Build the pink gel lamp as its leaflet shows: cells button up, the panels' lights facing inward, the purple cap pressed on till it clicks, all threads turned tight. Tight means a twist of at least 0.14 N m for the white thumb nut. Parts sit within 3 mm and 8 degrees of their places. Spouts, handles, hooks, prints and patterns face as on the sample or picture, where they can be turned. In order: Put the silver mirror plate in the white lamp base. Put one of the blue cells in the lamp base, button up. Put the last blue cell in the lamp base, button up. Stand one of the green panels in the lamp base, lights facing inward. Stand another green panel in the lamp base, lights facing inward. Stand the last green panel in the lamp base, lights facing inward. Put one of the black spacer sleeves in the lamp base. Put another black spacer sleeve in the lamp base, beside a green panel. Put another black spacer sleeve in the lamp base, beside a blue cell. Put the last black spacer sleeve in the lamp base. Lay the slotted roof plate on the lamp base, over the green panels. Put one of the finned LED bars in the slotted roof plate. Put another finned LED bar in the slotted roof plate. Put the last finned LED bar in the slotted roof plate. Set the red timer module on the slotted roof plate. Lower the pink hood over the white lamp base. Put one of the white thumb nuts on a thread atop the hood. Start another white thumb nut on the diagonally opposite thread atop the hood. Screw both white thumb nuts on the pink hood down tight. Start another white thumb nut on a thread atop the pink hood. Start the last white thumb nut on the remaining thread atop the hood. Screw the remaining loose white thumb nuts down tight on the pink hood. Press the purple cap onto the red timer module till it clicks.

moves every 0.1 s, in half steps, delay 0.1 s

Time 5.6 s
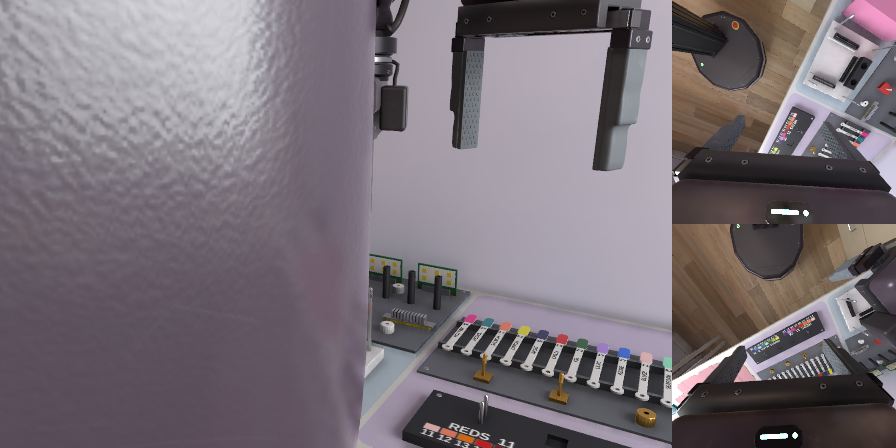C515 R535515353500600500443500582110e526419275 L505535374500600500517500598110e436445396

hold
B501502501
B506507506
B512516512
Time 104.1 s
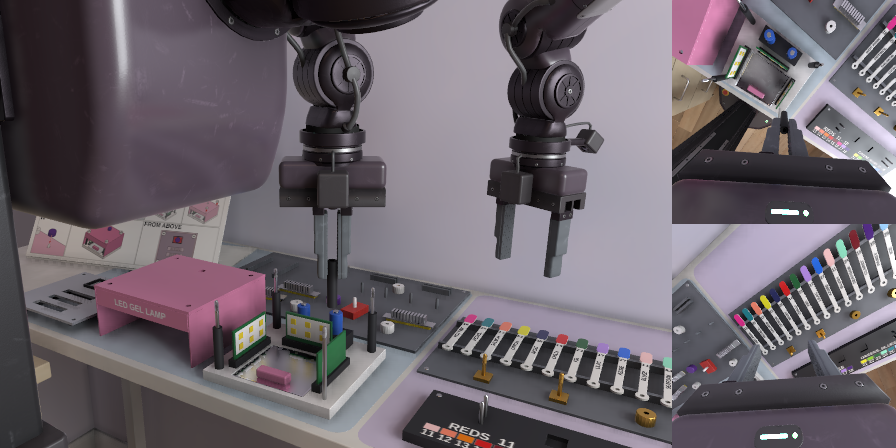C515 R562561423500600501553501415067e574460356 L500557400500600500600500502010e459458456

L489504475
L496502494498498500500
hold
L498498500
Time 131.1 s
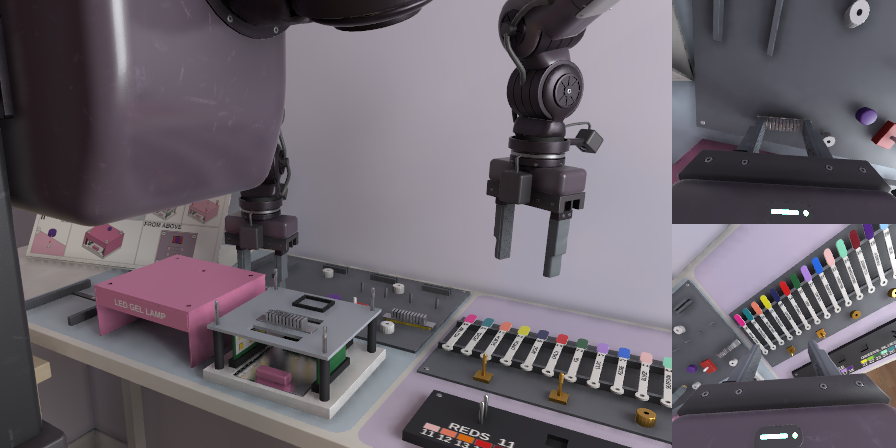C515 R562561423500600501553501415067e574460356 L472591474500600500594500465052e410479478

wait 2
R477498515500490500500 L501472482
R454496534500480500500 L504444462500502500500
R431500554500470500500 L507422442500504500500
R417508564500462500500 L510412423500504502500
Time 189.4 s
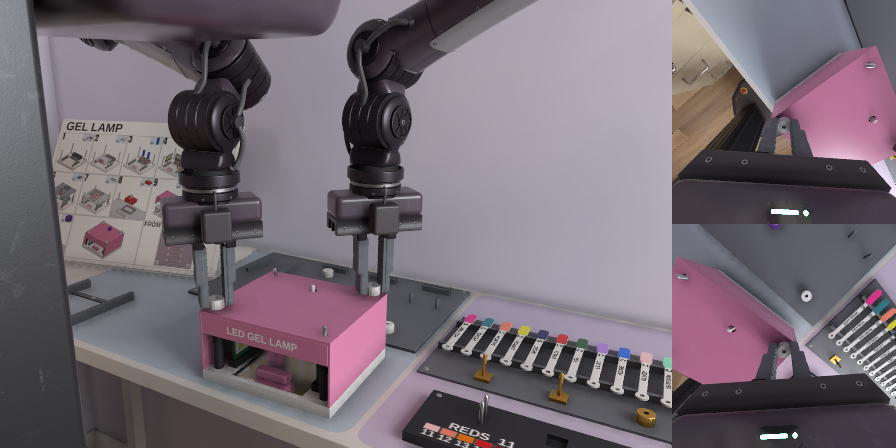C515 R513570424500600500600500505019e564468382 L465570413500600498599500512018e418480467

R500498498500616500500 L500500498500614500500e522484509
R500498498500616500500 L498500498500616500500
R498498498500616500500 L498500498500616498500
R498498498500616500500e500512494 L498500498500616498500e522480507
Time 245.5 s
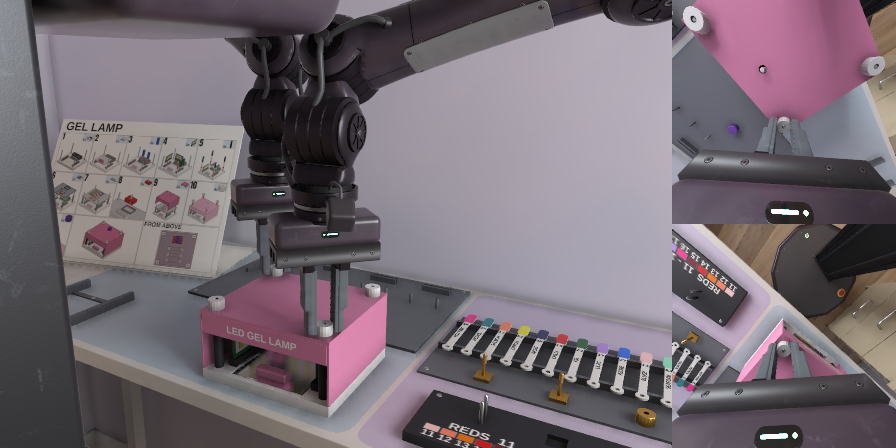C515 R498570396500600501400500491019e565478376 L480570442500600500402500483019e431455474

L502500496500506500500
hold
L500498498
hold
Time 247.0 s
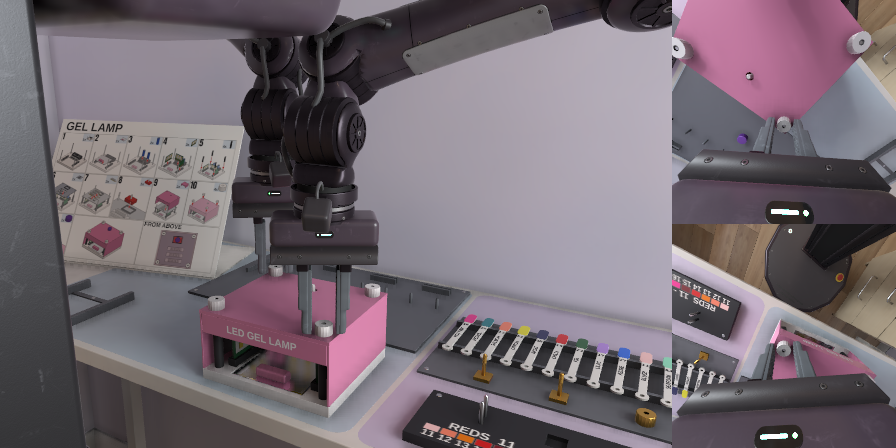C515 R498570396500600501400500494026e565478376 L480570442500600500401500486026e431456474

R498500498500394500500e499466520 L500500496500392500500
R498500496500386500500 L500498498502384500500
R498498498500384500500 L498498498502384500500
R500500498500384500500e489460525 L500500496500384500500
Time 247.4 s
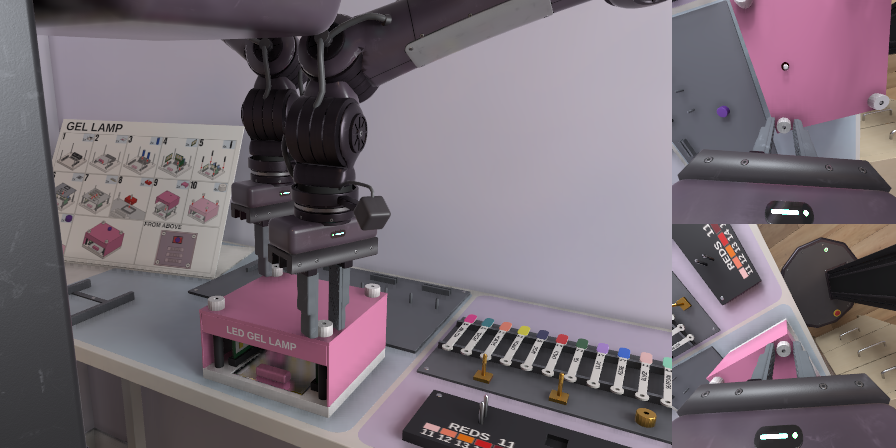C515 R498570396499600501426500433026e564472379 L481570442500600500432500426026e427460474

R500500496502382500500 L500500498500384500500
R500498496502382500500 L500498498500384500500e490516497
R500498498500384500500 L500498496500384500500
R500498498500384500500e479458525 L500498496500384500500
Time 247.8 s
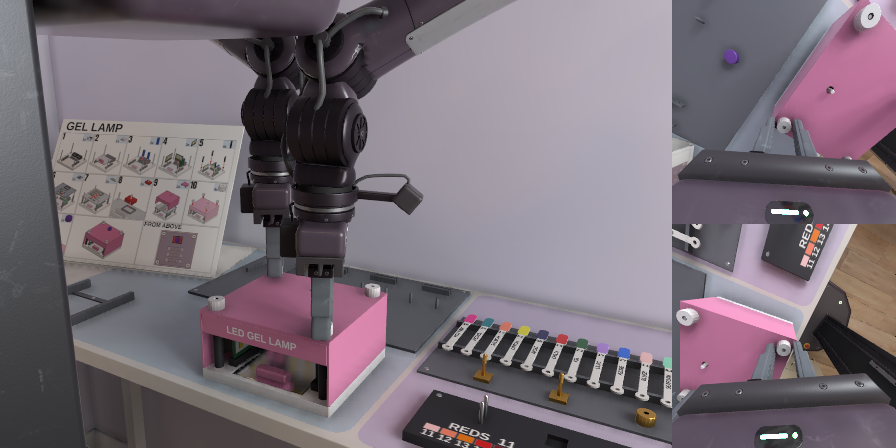C515 R498571396498600501505501400026e562464385 L480570442500600500513500401026e424464473

R500500496502384500500 L500500498500384500500
R500500496502384500500 L500500498500384500500
R502498496500384500500e471456524 L500498498500384502500e496512496
R502498498500384500500e481472515 L502498496500384502500
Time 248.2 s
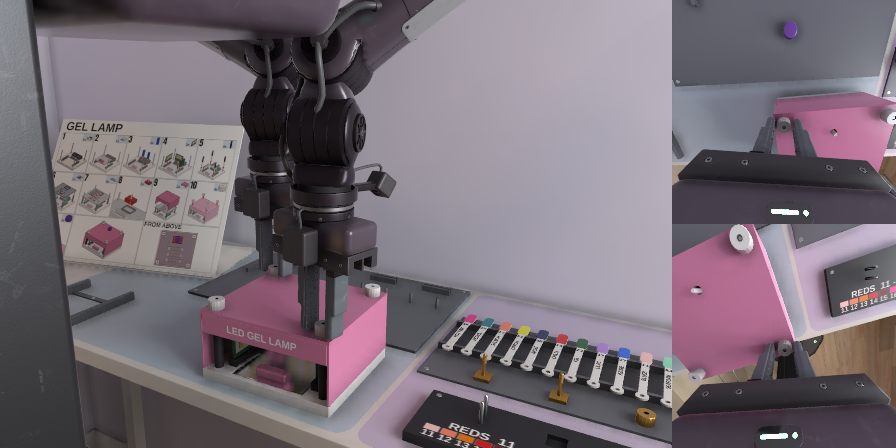C515 R498571396499600499587501450026e555453391 L480571442500600499590499457026e420469471

R502498498502386500500e494490504 L502498496502384500500
R502498498502386500500e494494502 L500498496502384500500
R500500498502384500500e498502500 L500498498500384500500
R500502498500382500500e508512496 L500500498500382500500
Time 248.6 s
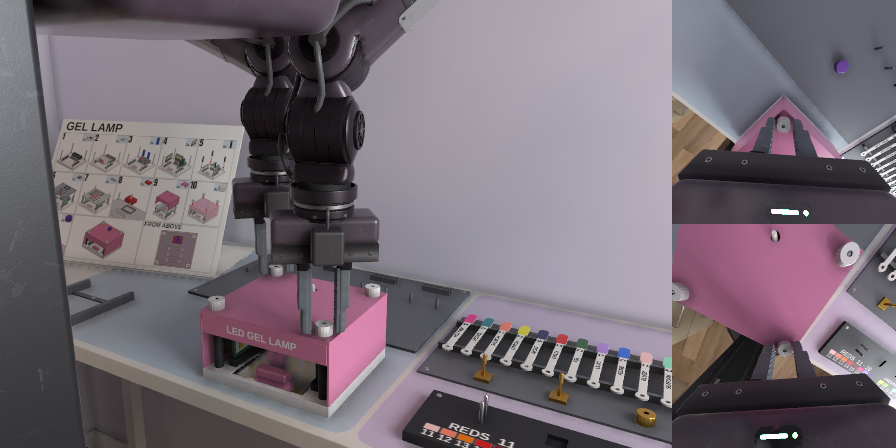C515 R498570396500600499594500534026e553452392 L481570442500600500591500542026e418472470

R500498498500382500500e504504498 L500498498500382500500
R500498498502384500500e500498500 L500500498500384500500
R500500496502384500500e502504498 L500500498500384500500
R500500496500384500500e498496502 L502498498500384500500
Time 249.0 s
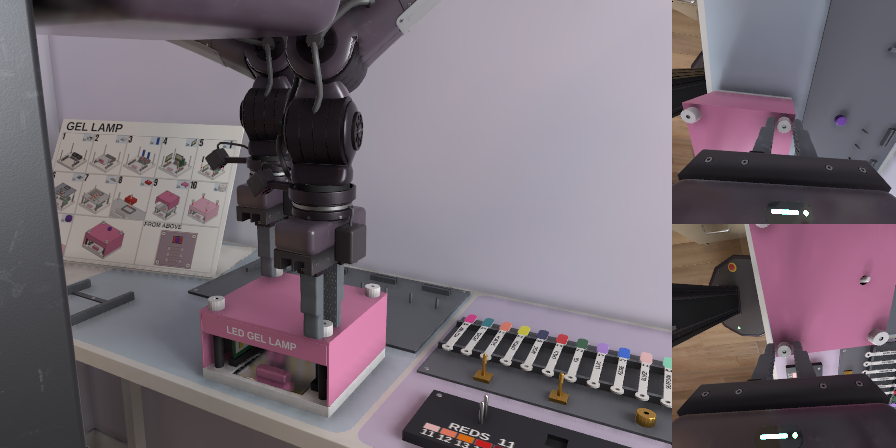C515 R498570396500600500543500590026e553452392 L480571442501600500535500594026e416475469

R500498498500384500500e494492502 L500498496500384500500
R500498500502384500474e504500498 L500498496500384500474
R500500498502414500500e508506496 L500500498500414500500
R500500496500462500500 L500500498500462500500
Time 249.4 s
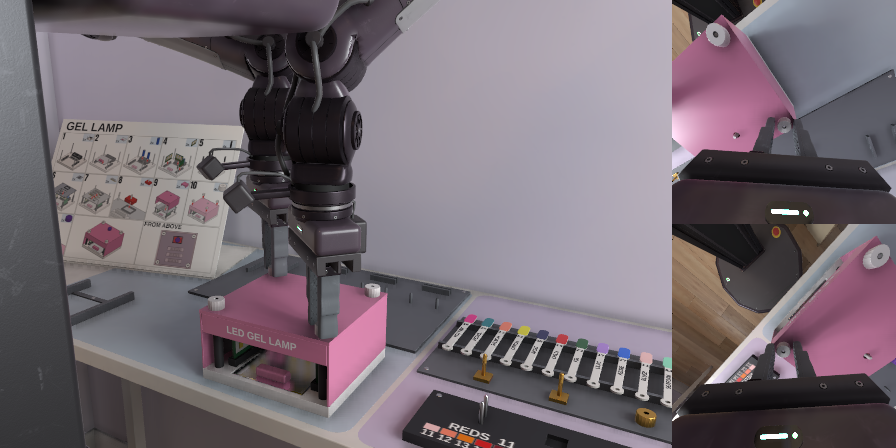C515 R498571396500600501451499587026e553452392 L480571442501600500443500582026e415479467

L502496498500492500500
hold
hold
hold
R500498500500530500500 L500498496500530500500
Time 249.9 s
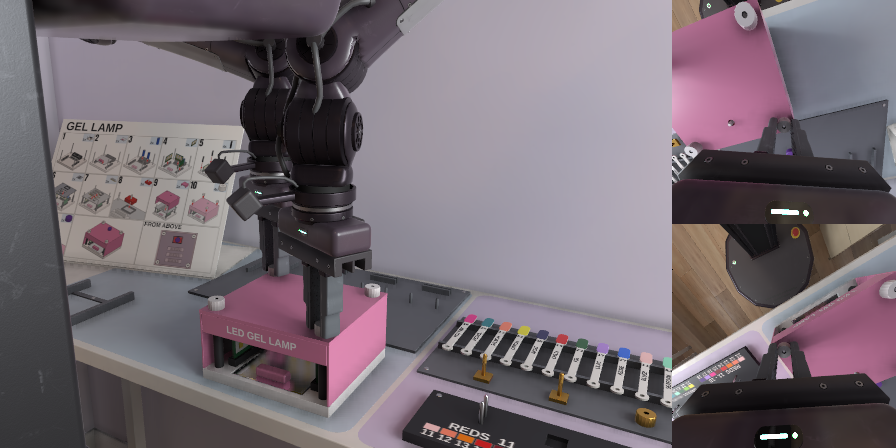C515 R498571396500600500443500582018e553452392 L480570442500600500436500577019e415479467

R500498498500578500500 L500498496500578500500
R500498498500608500500 L500498496500608500500
R500498498500616500500 L500498496500616500500e510484507
R500498498500616500500 L500498496500616500500
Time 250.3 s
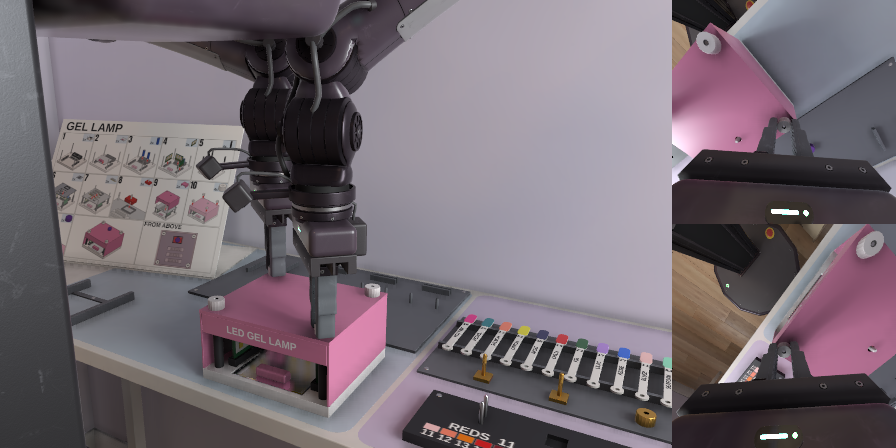C515 R498571396501600500500500600018e558459388 L480571442501600500491500600019e416477468

R500498496500616500500 L500498496500616500500
R498498496500616500500 L500498496500616500500
R498498496500616500500 L500498496500616500500e514482507
R498498496500616502500 L500498496500616500500
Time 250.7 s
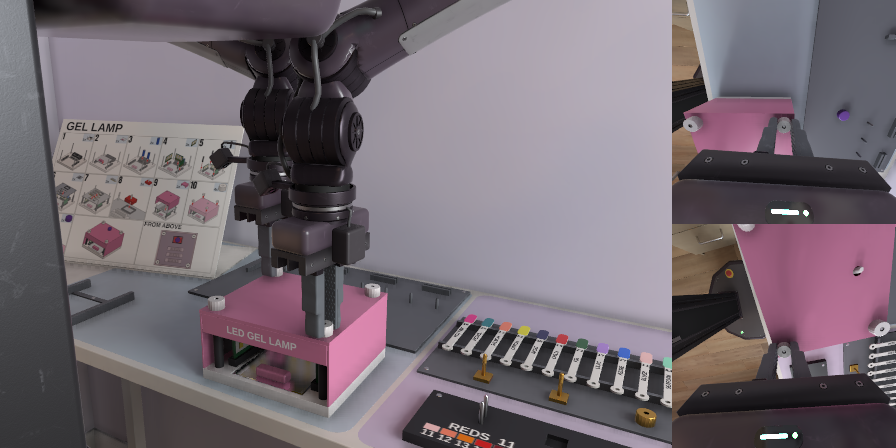C515 R498571396501600499569500572018e561466384 L480571442500600500563500578019e417475469

R500498496500616502500 L500498496500616500500
R498498496500618502500 L500498498500618500500
R498498496498616502500 L500498498500618500500e516480507
R498498496498616502500e507520482 L500498498500616500500
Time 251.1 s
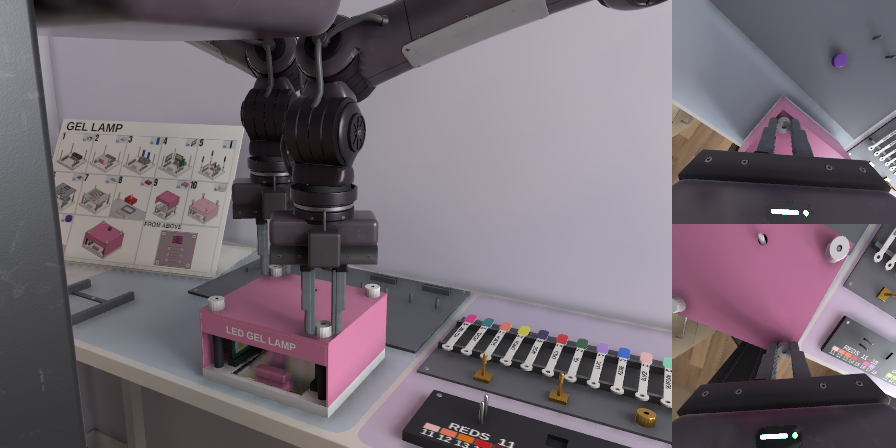C515 R498571396499600500598500481018e565476377 L480571442500600499599500489019e420470471

R498498496500616502500e504502494 L500498498500616500500
R498498496500616502500e504502494 L500498498500616500500
R498498498498616502500e504502494 L500498498500616500500
R498498498500616502500e504502494 L502498498500616500500
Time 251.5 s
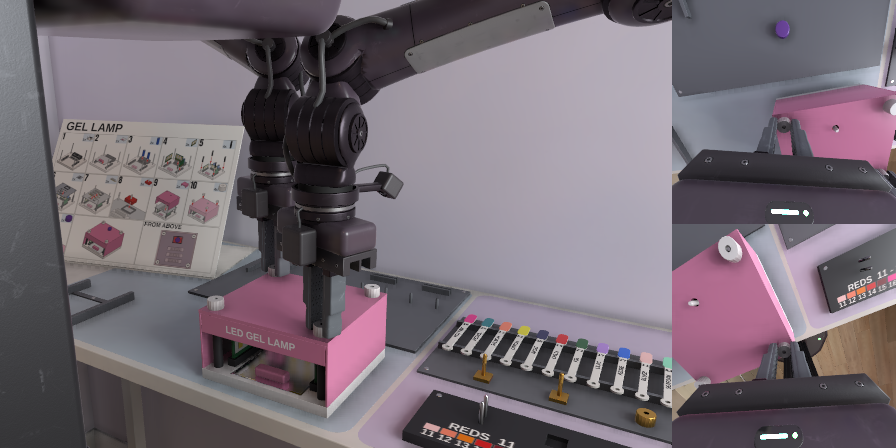C515 R498571396499600500557501418018e565477376 L480571442499600500564500423019e422467472

R498498498500616500500e502500498 L502498498500616500500
R498498498500616500500e502502498 L502498498500616498500
R498498500500616502500e498500500 L502498496500616498500
R498498500500616502500e498494504 L502498496500616500500
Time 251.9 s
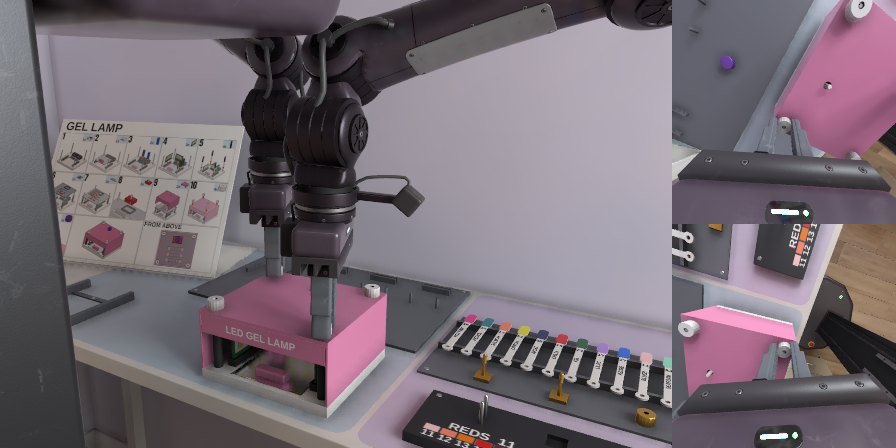C515 R498571395499600501463500407018e565478375 L480571442500600500471500404019e426461473

R498498500500616502500e500496502 L502498496500616500500
R498498502500616502500e498498502 L502498496500616500500
R498498502500616502500e500502498 L502498496500616500500
R498498502500586502500 L500498496500586500500
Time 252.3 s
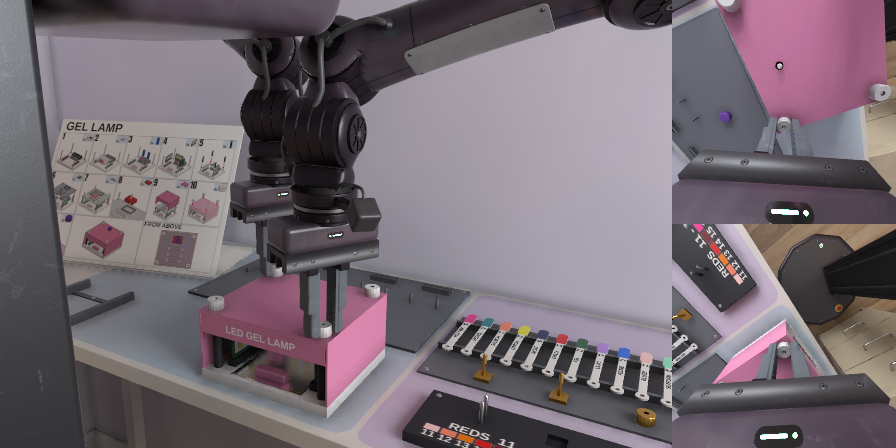C515 R498571395500600501409500459018e565478376 L480571442500600501412500452019e429458474

R500498502500540500500 L500498496500540500500
hold
hold
R500500498500500500500
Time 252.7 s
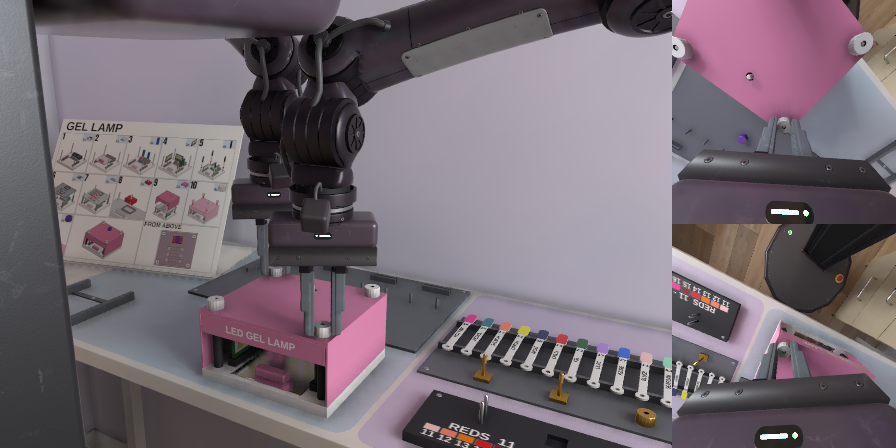C515 R498571395500600501400500497018e565479375 L480571442500600501401500489019e431455474

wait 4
R500498498500500500500
hold
hold
hold
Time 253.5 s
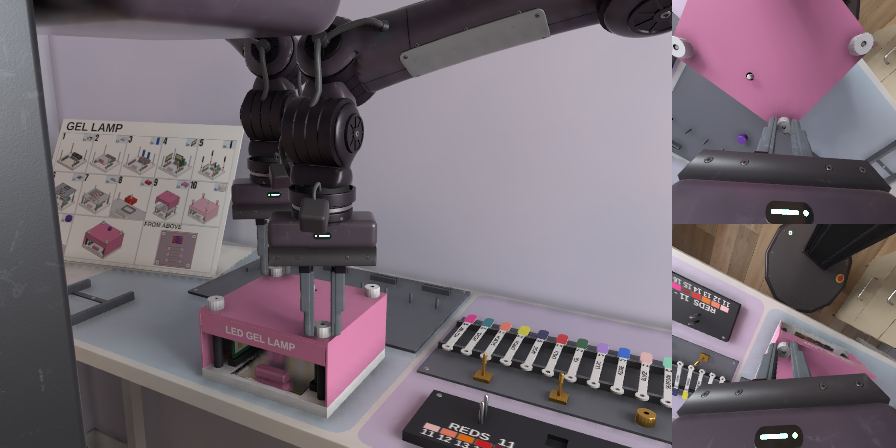C515 R498571395500600500400500498018e564479375 L480571442500600501401500489019e431456474

R500498498500500500510 L500498496500500500510
R500498498500500500508 L500498496500500500507
hold
L500498498
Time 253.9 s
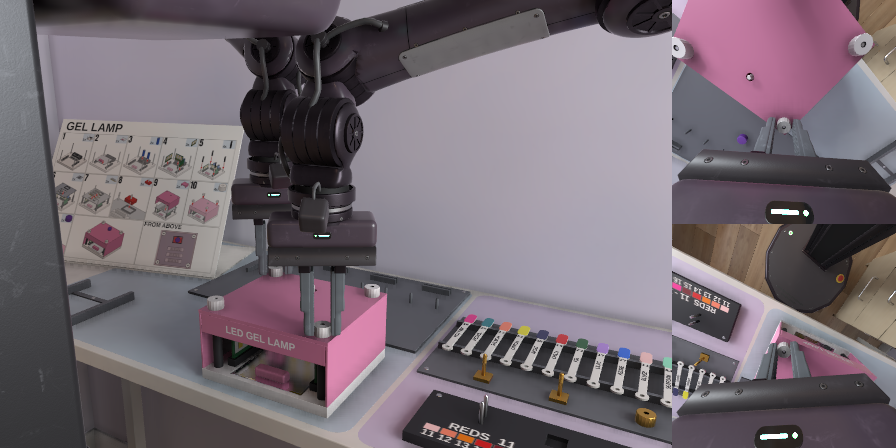C515 R498571395501600500400501498018e564479376 L480571442500600501401500489029e431456474

hold
R500500496
R500500498502484502500 L500498498500486500500
R500500500502440502500 L500498498500442500500
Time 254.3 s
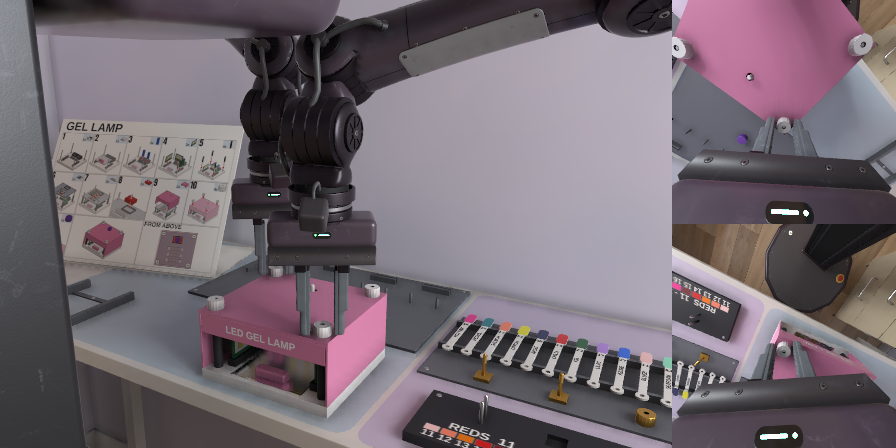C515 R498571395500600500400500496026e564479376 L480571442500600501401500487026e431456474

R500498500502402500500 L500500498500402500500
R498498498502388500500e499464520 L500500498500386500500
R498500498500384500500 L500498498500384500500
R500500498500382500500e493460524 L500498498500384500500
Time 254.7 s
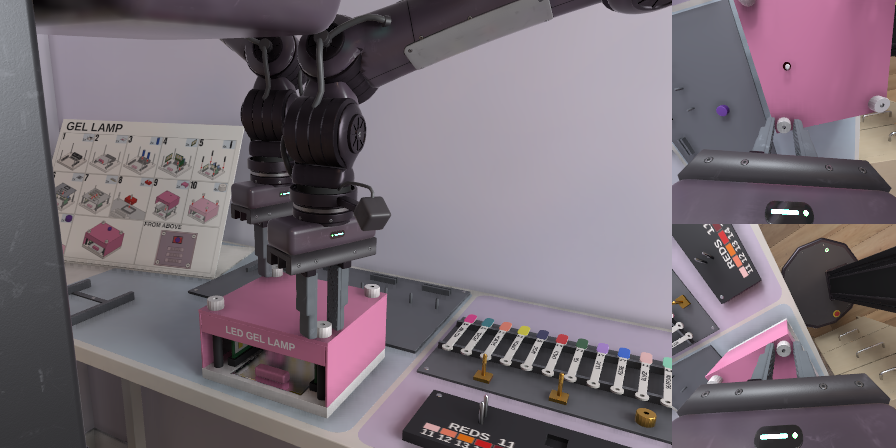C515 R497571396499600501436500423026e564472379 L480571442500600500442500418026e427461473

R500498496500384500500 L500500498500384500500
R500498496500384500500 L500498496500382500500e494518494
R500498496502384500500 L500498496500384500500
R500498498502384500500e481458525 L502498496500384500500
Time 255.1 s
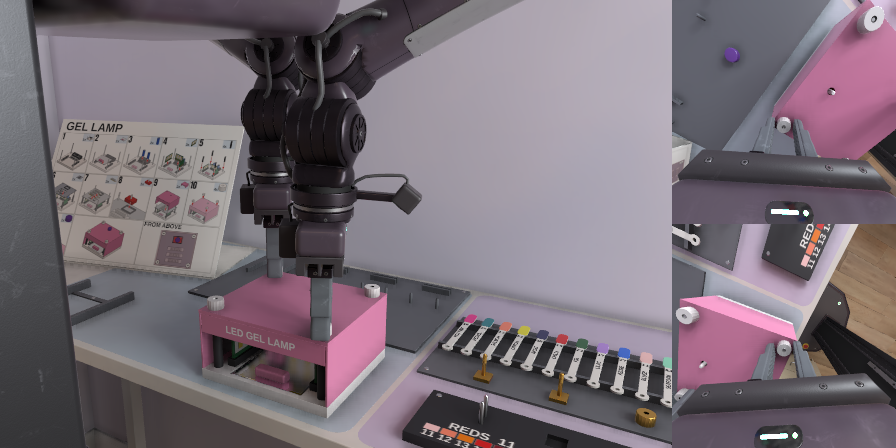C515 R497571396498600500507500400026e562466383 L480570442500600500516500401026e424464473

R500500496500384500500 L500500498500384502500
R502500498500384500500 L500498498502384500500
R502498498502384500500e475456523 L500498498502384500500
R500498496502384500500 L500498496500384500500
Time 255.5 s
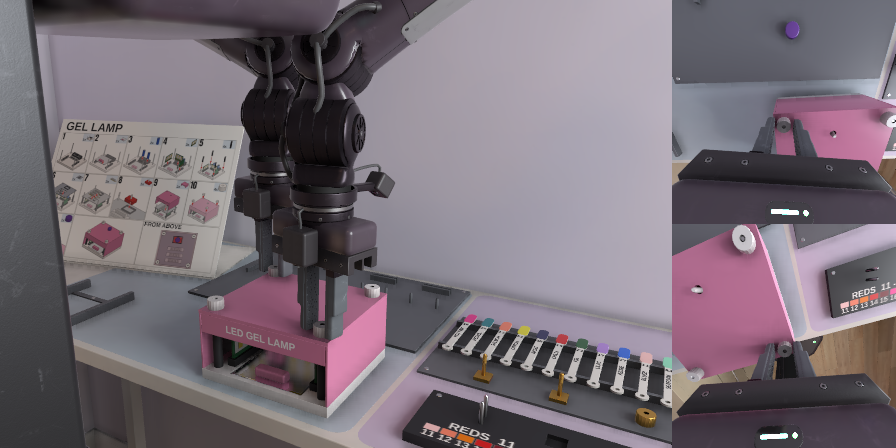C515 R497571396499600499587501451026e556455390 L480571442500600500591500459026e420469471

R500498496500384500500e483478513 L500500496500384500500e494512496
R502498498500384500500e500498500 L500500496500384500500
R502500498502384500500e502500500 L502498498500382500500
R502500498502384500500e500498502 L502498498500382500500
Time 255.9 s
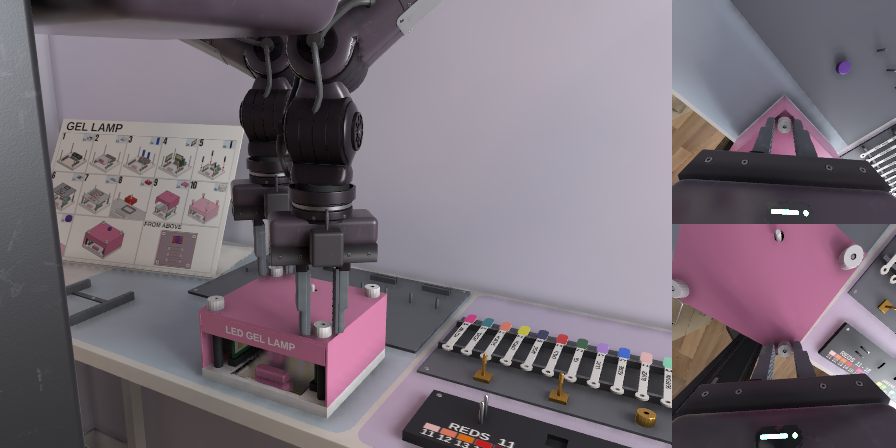C515 R498571396500600499597501526026e554452392 L480571442500600499594500534026e419472470

R500500498500384500500e502502500 L500498498500384502500
R498498498500384500500e502500500 L498498496500384502500
R500498498502384500500e500494502 L500498498500384500500
R500500496502384500500e504500500 L500500498500384500500
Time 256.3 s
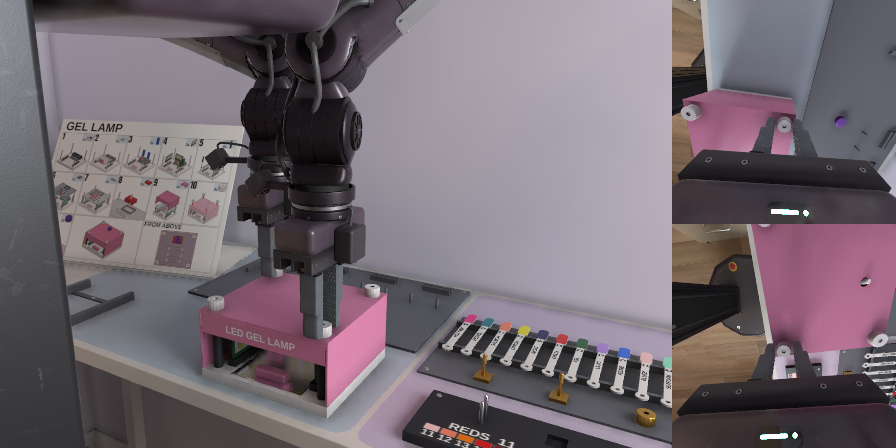C515 R498571396500600500531500595026e553452392 L480571442500600500522500597026e416476469

R500500498500384500500e504504498 L500498498500384500500
R500500498500382500500e496494502 L502498498500384500500
R500498498502398500474 L502500496500398500474
R500498498502442500500 L500500496500442500500
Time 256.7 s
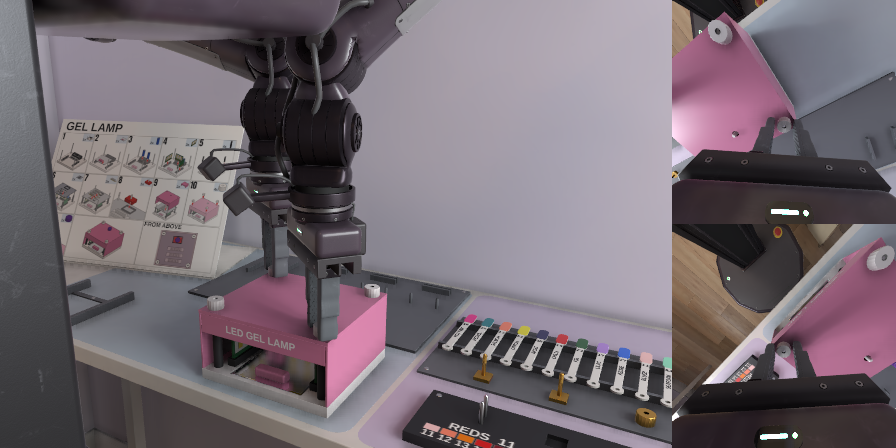C515 R498571396500600501450499587026e552450393 L481571442500600500442500582026e415479467

R502500498500482500500 L500498498500482500500
L500498498
hold
hold
R500498498500514500500 L502498496500514500500
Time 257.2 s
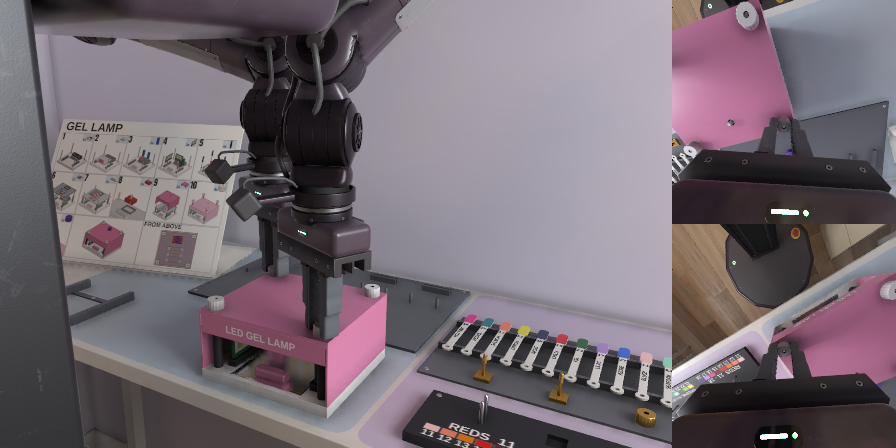C515 R498571395500600501443500582019e551449393 L480571442500600500436500577018e415479467

R500498498500558500500 L502498496500556500500
R500500498500596500500 L502498496500596500500
R500498498500610500500 L502498496500610500500
R500498498500612500500 L502498496500612500500e512486507
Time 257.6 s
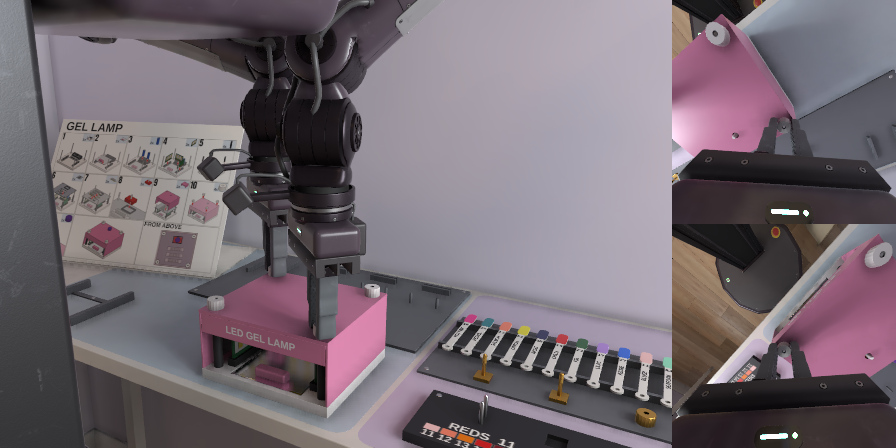C515 R498571396501600500489500599019e556456390 L480571442500600500480500598018e416478468

R500500498500612500500 L502498496500612498500
R500500498500612500500 L502498496500612498500
R500498498500612502500 L502498496500612500500e513482509
R500498496500612502500 L500498496500612500500
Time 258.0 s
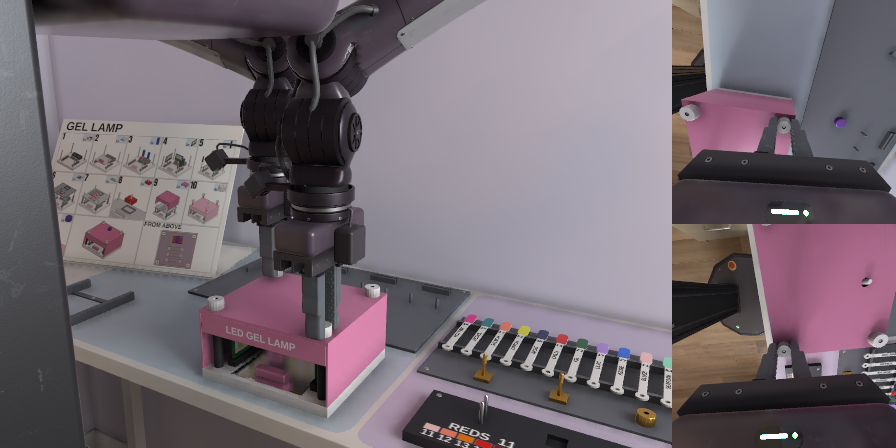C515 R498571396501600499568500573019e561465385 L480571442500600499560500580018e418474469

R498498496500612502500 L500498496500612500500
R498500496500612500500 L500498496500612500500
R498498496498612502500 L500498496500612500500e512482507
R498498496500612502500 L500498496500612500500
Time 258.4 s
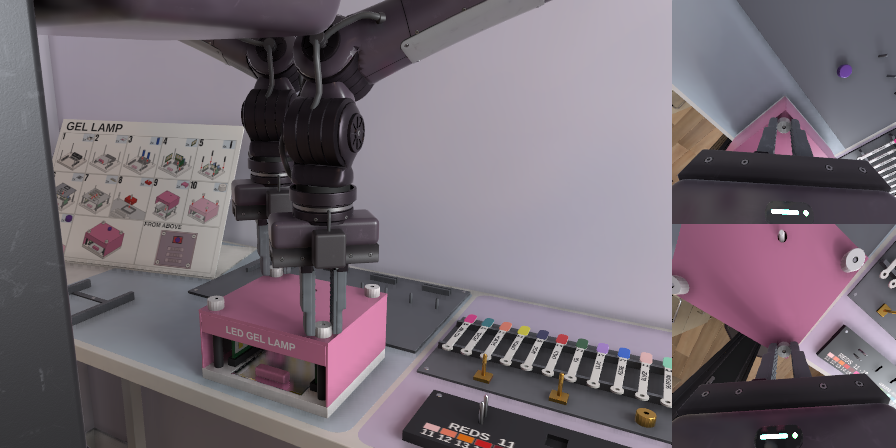C515 R498571396500600499600500497019e564473379 L480571442500600500600500507018e420471471

R498500496500610500500 L500498496500612500500
R498500496500612502500e505516486 L500498496500614500500
R498500496500612502500e504504494 L500498496500614500500e516480507
R496498498500612502500e502508492 L500498496500612500500
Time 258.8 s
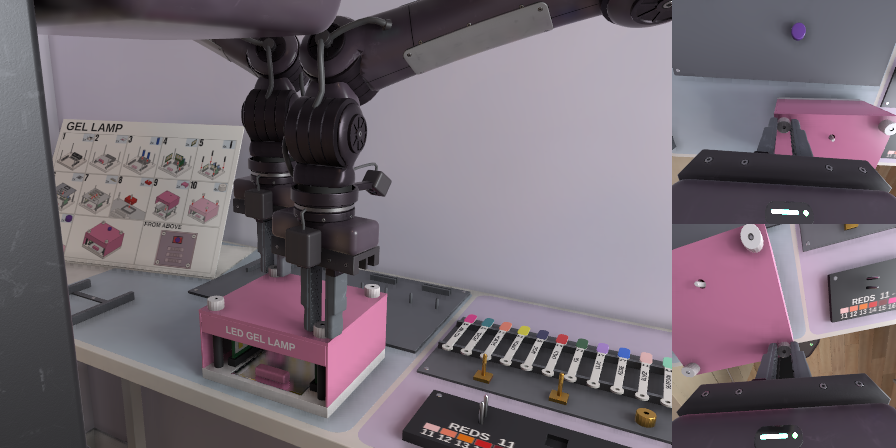C515 R498571396499600500572501431018e565477376 L480571442500600500578500438018e421469472

R496500498500612502500e502502496 L500498496500612500500
R496500498500606502500 L500498496500606500500
R496498498500590502500e502496500 L500498496500590500500
R496498498500576502500e500492504 L500498496500576500500
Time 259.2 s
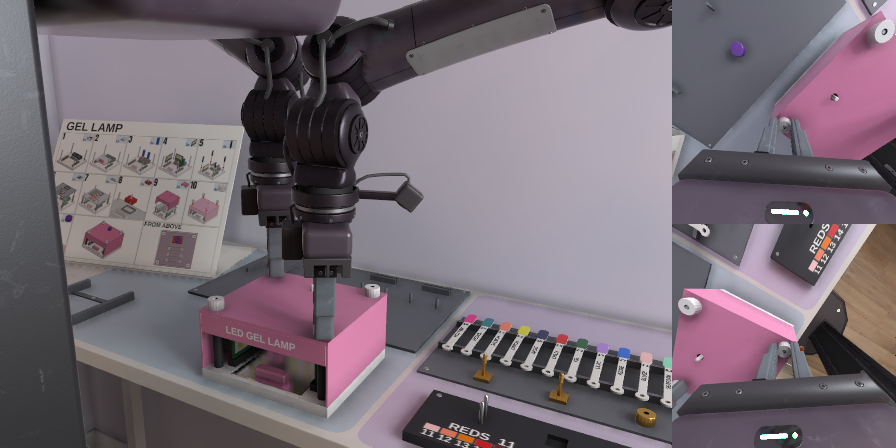C515 R498571395499600501498501400018e565479375 L480571442500600500507500400018e424464473

R496498498500570502500 L500498496500570500500
R496498498500560502500e502500498 L500498496500560500500
R496498498500534502500 L500498496500534500500
hold
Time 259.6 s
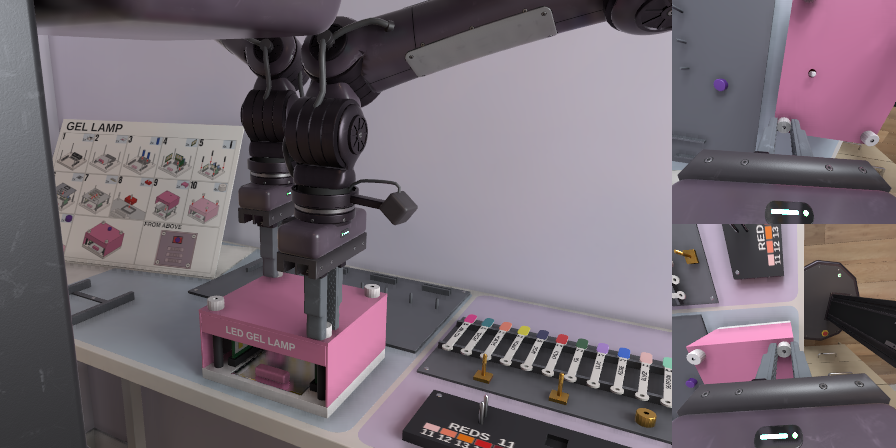C515 R498571395499600501447500415018e565478375 L480571442500600501455501411018e426462473

R498498500500502500500
R498498500
hold
R498498500500512502500 L500498498500512500500
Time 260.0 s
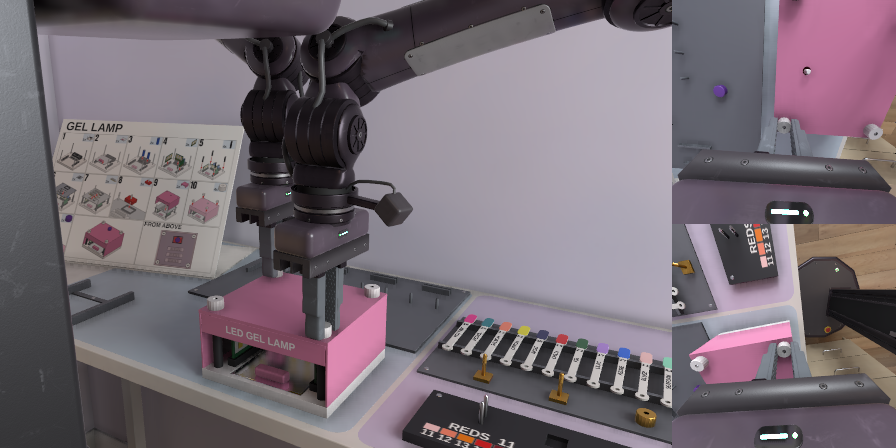C515 R498571395499600501443500418018e565478375 L480571442500600501451501413018e426461473

R498498500500550502500e502492502 L500498498500550500500
R498498500500574500500e500494504 L500498498500574500500
R498498500502550500500 L500498498500550500500
hold
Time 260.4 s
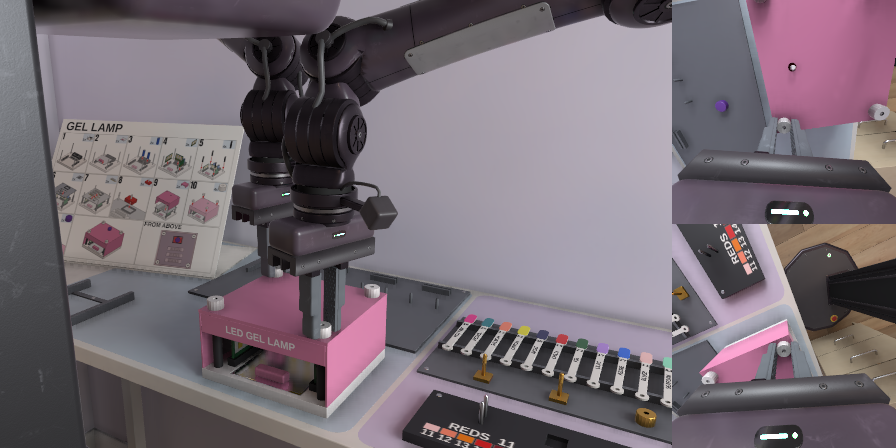C515 R497571396499600501421500439020e565478376 L480571442500600500427500432018e428460474

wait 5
R500496496
hold
hold
R502496496500532500500e502500498 L500498498500532500500
R502496496498562500500e500492504 L500498498500564500500
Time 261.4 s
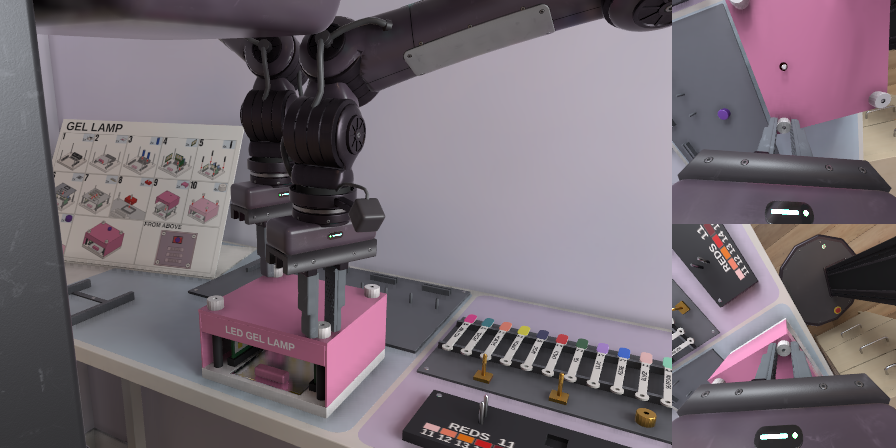C515 R497571396499600502415500447019e565478375 L480571442500600500421500439018e428459474

R502498498498572500500e500496502 L500498496500574500500
R500498500500568500500 L500498496500570500500
R502498500502544500500 L500498498500544500500
hold
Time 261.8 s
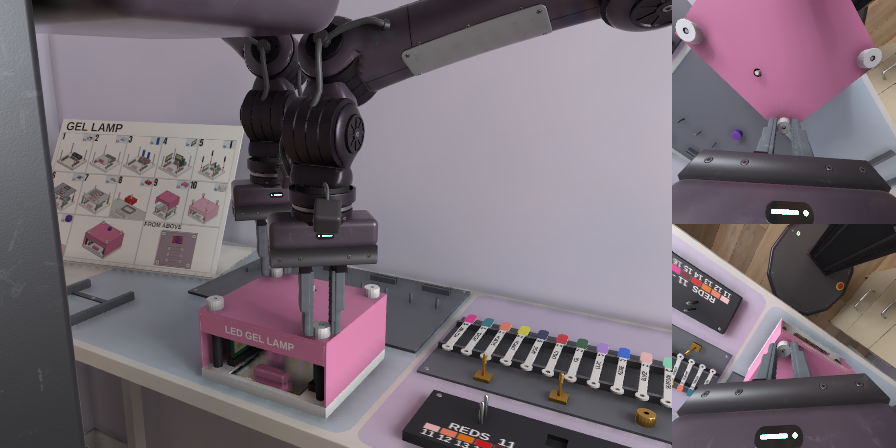C515 R497571396500600501400500494018e565479375 L480571442500600500401500486019e430456474

R502498498500504500500
hold
R502498498500502500510 L500498496502500500510
R502498498500502500509 L500498496502500500509
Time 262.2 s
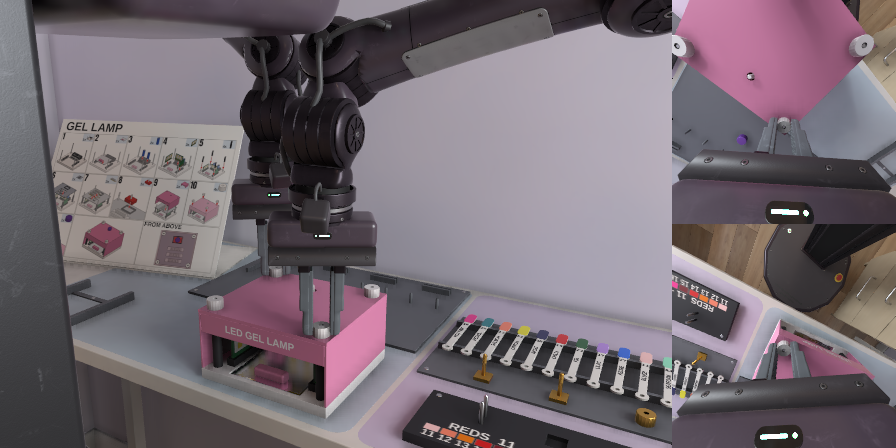C515 R497571396499600501400499497018e565479375 L480571442500600500401500488018e430456474

hold
hold
R500494496e500490506 L502494500500500500509
R500470496e503462520 L506474506500496500500
